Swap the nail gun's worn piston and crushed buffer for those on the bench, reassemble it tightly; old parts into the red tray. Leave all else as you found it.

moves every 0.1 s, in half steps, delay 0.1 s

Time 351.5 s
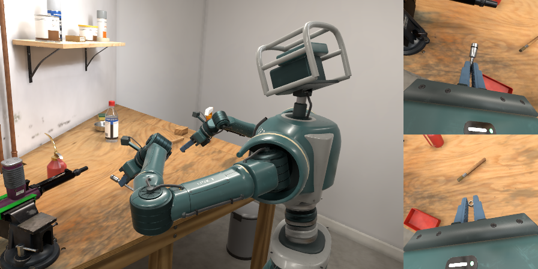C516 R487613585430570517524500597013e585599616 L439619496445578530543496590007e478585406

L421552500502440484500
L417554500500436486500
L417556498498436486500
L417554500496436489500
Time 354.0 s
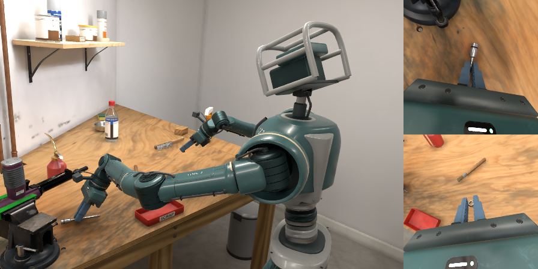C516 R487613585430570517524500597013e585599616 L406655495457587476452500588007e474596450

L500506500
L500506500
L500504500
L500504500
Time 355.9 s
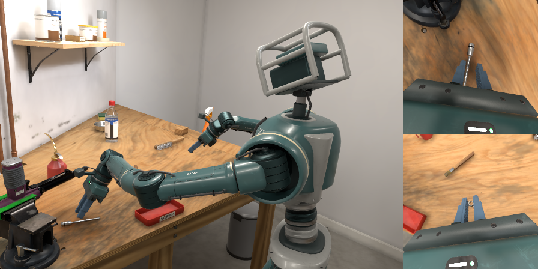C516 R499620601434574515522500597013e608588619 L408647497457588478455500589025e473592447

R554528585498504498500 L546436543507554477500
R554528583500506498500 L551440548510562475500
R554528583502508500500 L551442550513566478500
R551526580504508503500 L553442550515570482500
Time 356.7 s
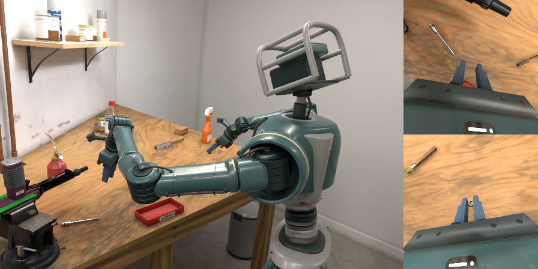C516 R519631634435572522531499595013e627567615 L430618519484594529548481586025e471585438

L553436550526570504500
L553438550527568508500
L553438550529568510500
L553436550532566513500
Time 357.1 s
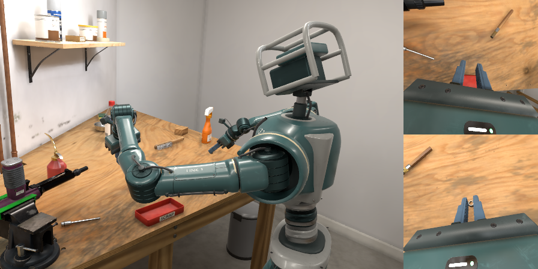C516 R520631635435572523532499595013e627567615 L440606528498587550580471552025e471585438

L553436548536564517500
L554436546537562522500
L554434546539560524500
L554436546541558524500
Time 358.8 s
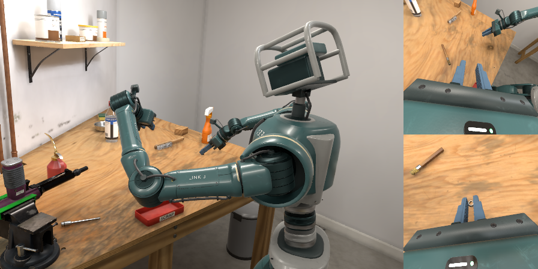C516 R501631622433572516521499598013e610567614 L453579529523553581596500473025e474588431

B503523568
B502523567
B502521562
B502517551
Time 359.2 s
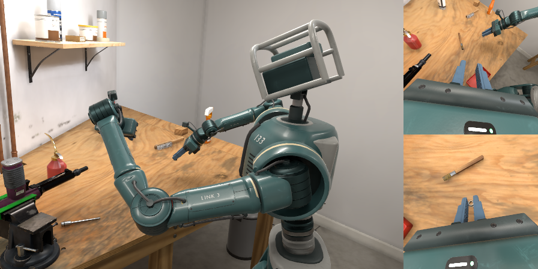C516 R472631595431572502502498600013e580567609 L442579494506553584600500492025e482588402

B502512537
B501506520
B501502511
B504503516
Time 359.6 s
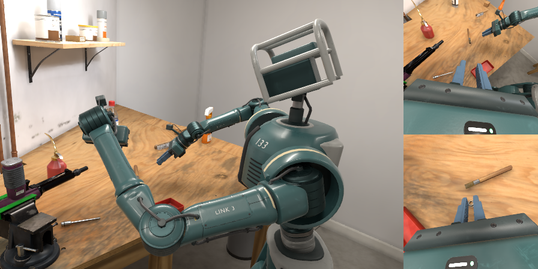C516 R462631584431572497494498600013e568567605 L440579481500553585600500500025e487588392

B509506532
B513510548
B516513561
B517515567
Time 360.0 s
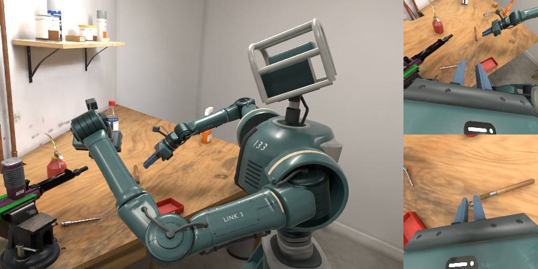C516 R443631565432572488481499598013e546567600 L435579460489553584599500513025e493588378

B517515568
B516513563
B514511554
B511508541
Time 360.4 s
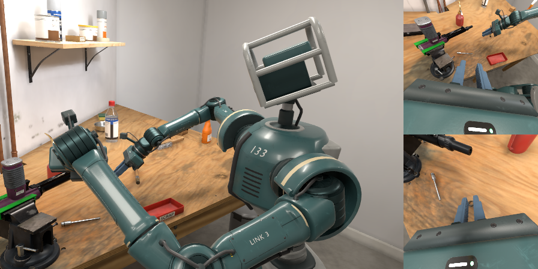C516 R420631532435572476463498593013e515567586 L432579428474553580595500531025e504588358

B506505525
hold
hold
hold
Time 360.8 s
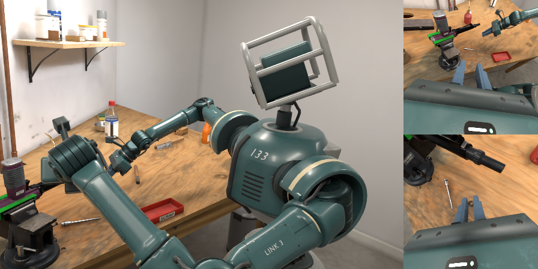C516 R416631525436572473459498591013e508567582 L433578421470553579594500535025e508588354

hold
hold
hold
hold
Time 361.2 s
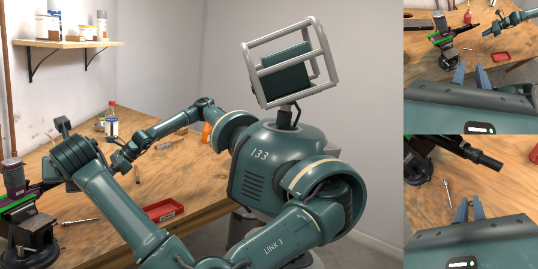C516 R417631525436572473459499591013e509567582 L433579421470553579594500535025e508588354

R500516502
R499534504
R499552506
R499562506
R501564504500502500500
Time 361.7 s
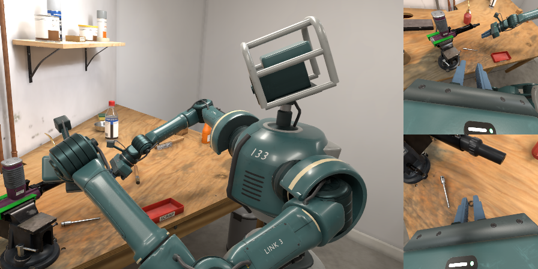C516 R416639526436572473459499591013e507571582 L433579421470553579594500535025e508588354

R501558504
R500546502
R500532502
R500518500
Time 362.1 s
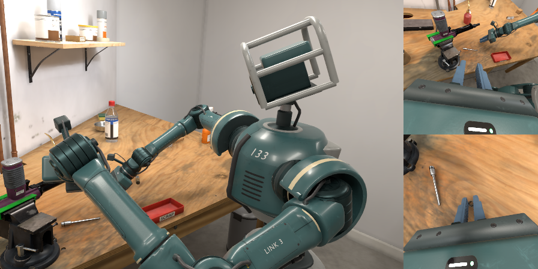C516 R416651526436572473460499592013e505576581 L433579421470553579594500535025e508588354

hold
R500500500
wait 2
R500502500
R500504500
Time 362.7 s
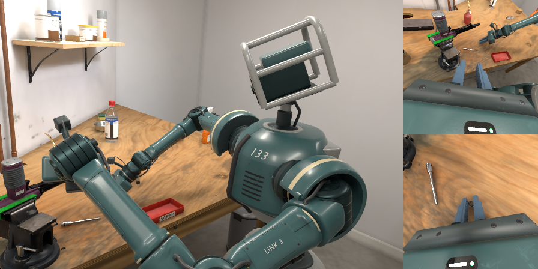C516 R416652526436572473460499592013e504576581 L433579421470553579594500535025e508588354

R500506500
R500506500
R500506500
R500506500
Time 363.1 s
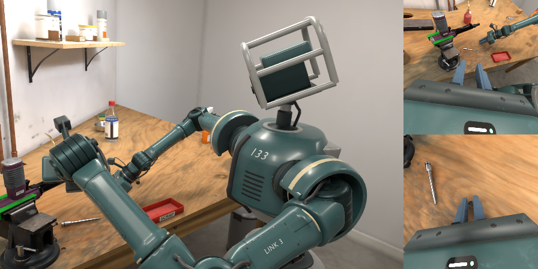C516 R416653526436572473460499592013e504577581 L433579421470553579594500535025e508588354

R500506500
R500506500
R500508502
R500500502
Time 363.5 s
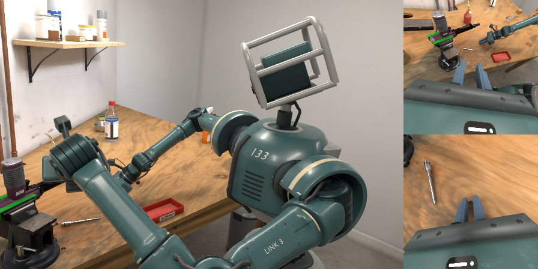C516 R416654526436572473460499592013e504578581 L433578421470553579594500535025e508588354

hold
R500500500
hold
hold
hold
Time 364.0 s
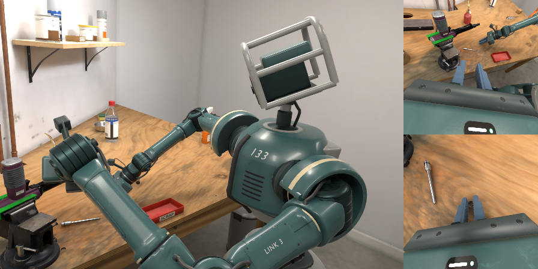C516 R416654526436572473460499592013e504577581 L433579421470553579594500535025e508588354

R500500500500500500511
hold
hold
hold
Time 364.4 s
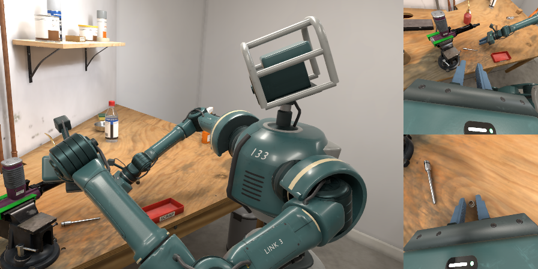C516 R416654526436572473460499592024e504577581 L433579421470553579594500535025e508588354

R504490503
R508470503
R511448508496508497500
R510436512489522490500
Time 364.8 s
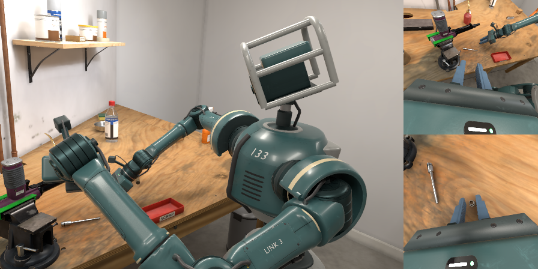C516 R418648527436572474462500593024e506572582 L433579421470553579594500535025e508588354

R506446515478540483500
R497470518467560475500
R491488519458574467503
R487494518455578465500
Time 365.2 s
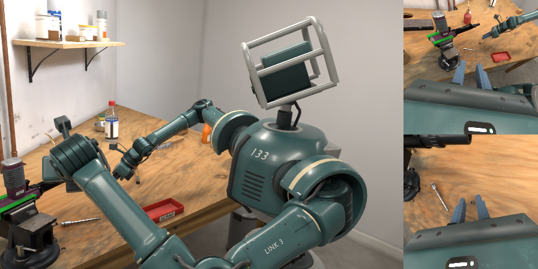C516 R418640531441579482504524597027e507570582 L433579421470553579594500535025e508588354

R489494517455578465500
R491494517454576467500
R492492515452574467500
R490492513451572464500
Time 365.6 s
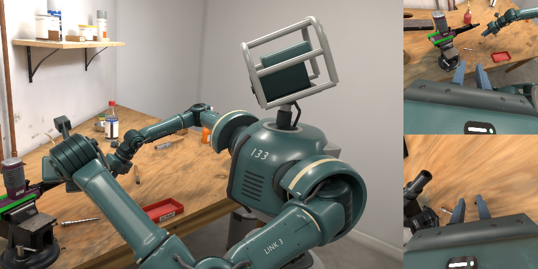C516 R416639534453587484561545565027e504574581 L433579421470553579594500535025e508588354

R490492511451570464500
R490492511449568464500
R490490511449564464500
R491490509449560464500
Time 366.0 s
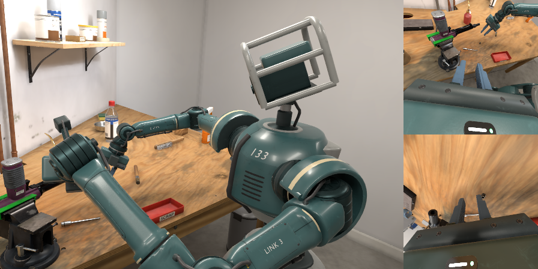C516 R414637537467590470592537509027e502577580 L433579421470553579594500535025e508588354

R491490507449558462503
R491490507449554462500
R489488504449550464500
R489486506447548464500
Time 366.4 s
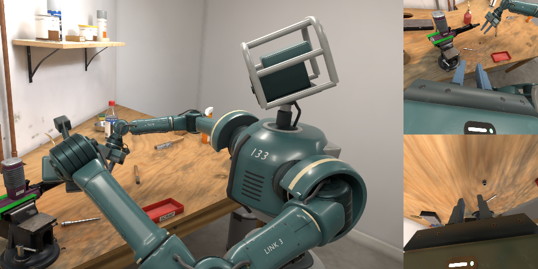C516 R411634538475582449592504461030e499581578 L433579421470553579594500535025e508588354

R489486506447544464500
R489486506447540464500
R487486504446538466500
R487484506446534466500
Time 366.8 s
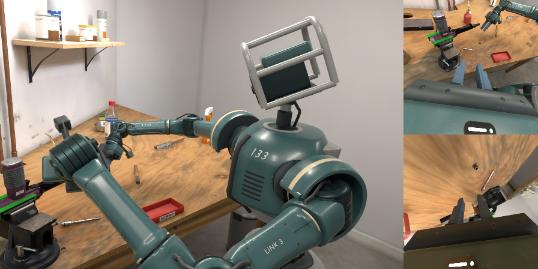C516 R409631539476564427572461442030e497585576 L433579421470553579594500535025e508588354

R487484508446530466503
R487482508444528467500
R487482506444524469500
R487482508444522469500
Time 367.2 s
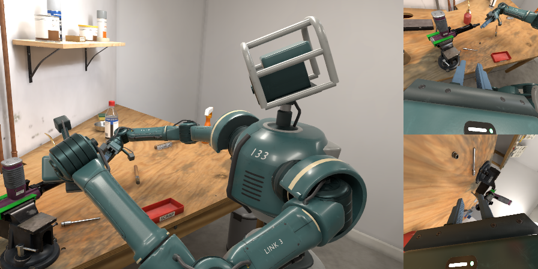C516 R406627541471536411546424454033e494592573 L433579421470553579594500535025e508588354

R486482510446518472500
R486482510447516474500
R489486508455514479500
R491490507466510485500
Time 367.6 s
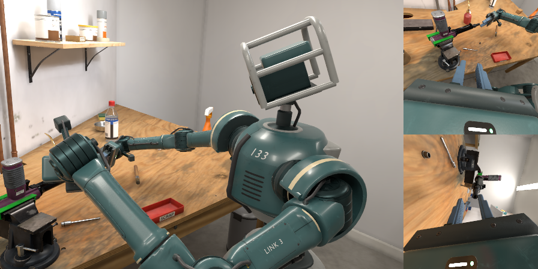C516 R403623543464507407525405483033e490599568 L433579421470553579594500535025e508588354

R495494505479506491500
hold
hold
hold
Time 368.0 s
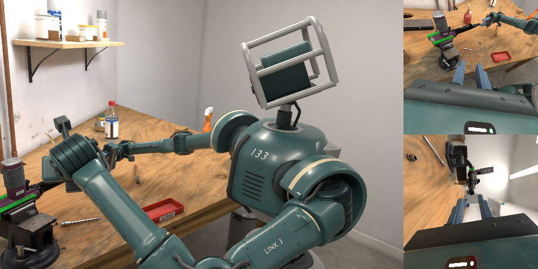C516 R402623544462500407521403491033e489601566 L433579421470553579594500535025e508588354

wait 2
R495498481496498497500
R490496460495494495500
R484496445495494495500
R482496443495496495500
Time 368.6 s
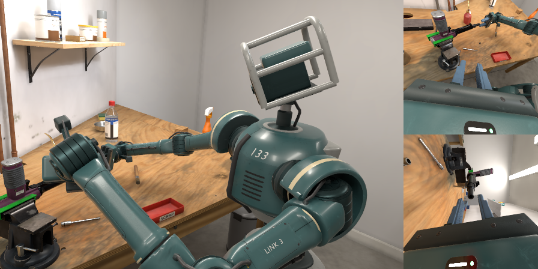C516 R400622537465498406519402495033e488602565 L433579421470553579594500535025e508588354

R482498443497496495500
R482498447498498498500
R484498455
R487500464
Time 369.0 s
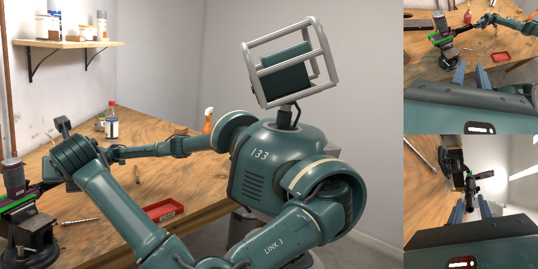C516 R396621525467498406517401497033e486603562 L433579421470553579594500535025e508588354

R493502481
R497500493
hold
hold
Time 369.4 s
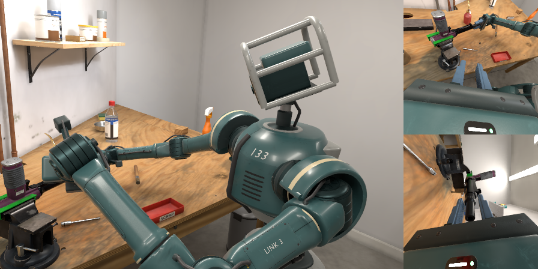C516 R396621523466497406517401497033e486604562 L433579421470553579594500535025e508588354

R500500502500500500467
hold
hold
hold
R500498500503500509500
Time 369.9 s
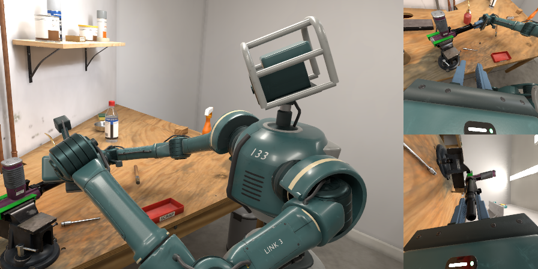C516 R396622523466498406516401497023e486604562 L433579421470553579594500535025e508588354

R500498500516502543500
R502498498530502581500
R502498498537502603500
R502498498538500609500
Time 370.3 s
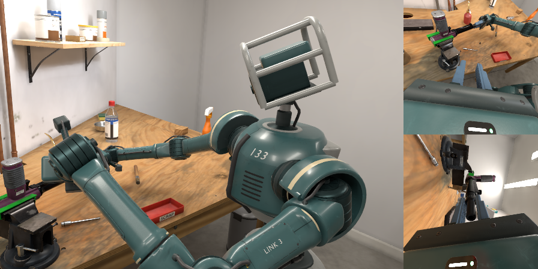C516 R395622523466498406552417483023e486605561 L432579421470553579594500535025e508588354

R502498498538500609500
R502496498537500607500
R504496499537500607500
R504496499537500607500
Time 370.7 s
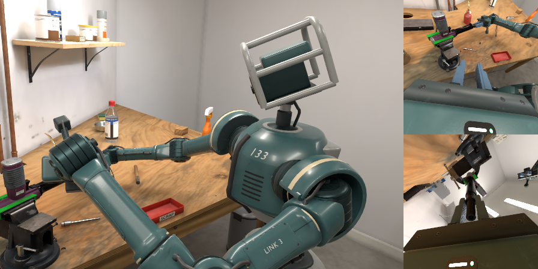C516 R395622523466499406593486466023e487607560 L433579421470553579594500535025e508588354

R505496497536500609500
R505498497535500606500
R505498497535498606500
R502498498537500607500
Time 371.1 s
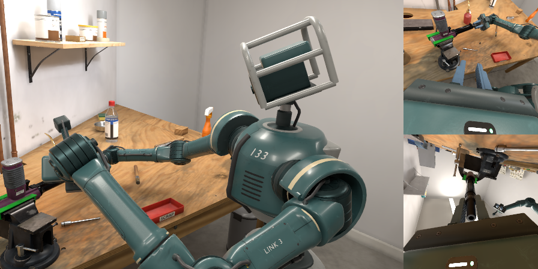C516 R395622524465498406572563472023e487609559 L433579421470553579594500535025e508588354

R503498496539500607500
R503498496537500607500
R505498497537500607500
R505498497537500607500
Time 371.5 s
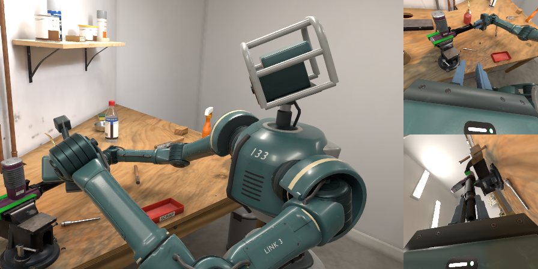C516 R395622524466498406504600497023e487611557 L433579421470553579594500535025e508588354

R505498497537500607500
R505498497537500607500
R505498497537498607500
R505498497537498607500
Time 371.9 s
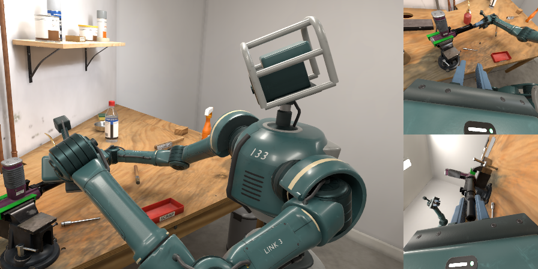C516 R395621524465499406434571524023e487613556 L433579421470553579594500535025e508588354

R505500497535498606500
R505500497535498606500
R505500497537498607500
R505500497537500607500
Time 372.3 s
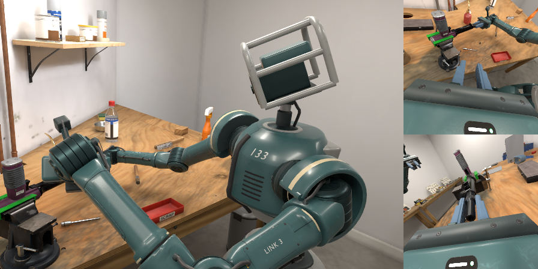C516 R395621524465498406406496535023e486614554 L433579421470553579594500535025e508588354

R505500497537500607500
R503500496536498598511
R503500496521498562500
R503500496507498523500
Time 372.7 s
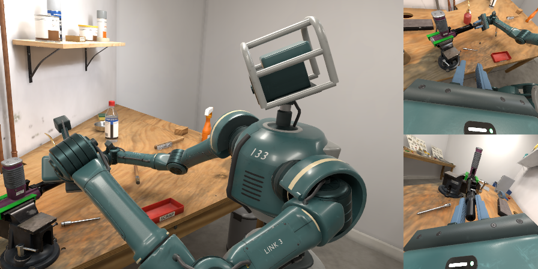C516 R396621524466498406436427525032e486615552 L433579421470553579594500535025e508588354

hold
R500500500500500500500
hold
hold
R500500500486498457500
